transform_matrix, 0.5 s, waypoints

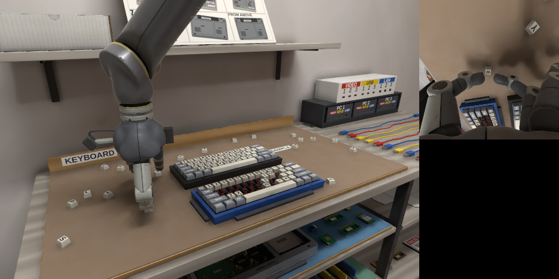R 626 64 42, 0 0 -100, 79 -62 0, 17, tips 0 -21 158, 30 124 158, 0 19 160, -30 124 158. Base. Camera 203 349 352, 61 -71 -35, -76 -65 -2
matrix: 0.615 0.788 -0.004 0.626 0.788 -0.615 -0.005 0.064 -0.006 0.000 -1.000 0.042; gripper: 0.017; thumb: 0.000 -0.021 0.158; index: 0.030 0.124 0.158; middle: 0.000 0.019 0.160; ring: -0.030 0.124 0.158
base: 0.000 0.000 0.000

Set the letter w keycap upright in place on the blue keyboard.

matrix: 0.615 0.788 0.000 0.626 0.788 -0.615 -0.002 0.064 -0.002 0.001 -1.000 0.027; gripper: 0.016; thumb: 0.000 -0.019 0.158; index: 0.030 0.125 0.157; middle: 0.000 0.017 0.160; ring: -0.030 0.125 0.157
